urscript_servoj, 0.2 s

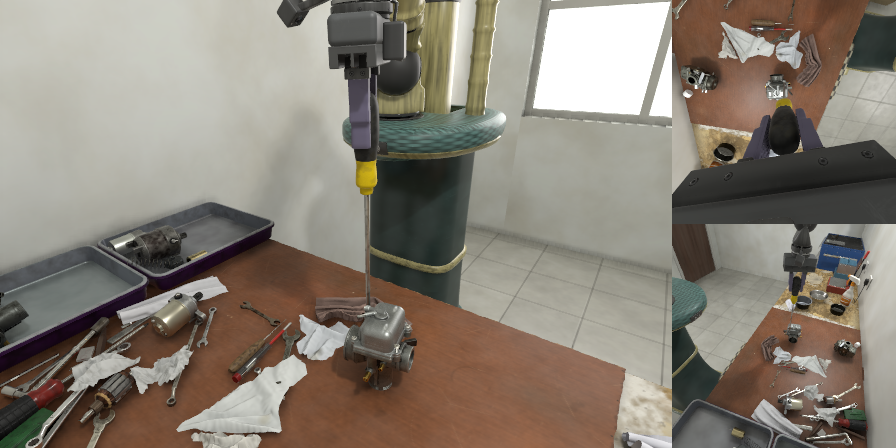R joints -36 34 -16 86 12 61 83, 541 240 343, 0 3 -100, -91 -41 -1, 33. Torso joints 724. Camera 924 500 437, -71 -57 -41, -61 79 -3
servoj([-0.6268, 0.5958, -0.2728, 1.5035, 0.2062, 1.0612, 1.4493])
rq_move(178)
set_torso([0.724])

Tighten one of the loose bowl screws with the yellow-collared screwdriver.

servoj([-0.6728, 0.6104, -0.3518, 1.4961, 0.2585, 1.0723, 1.7297])
rq_move(201)
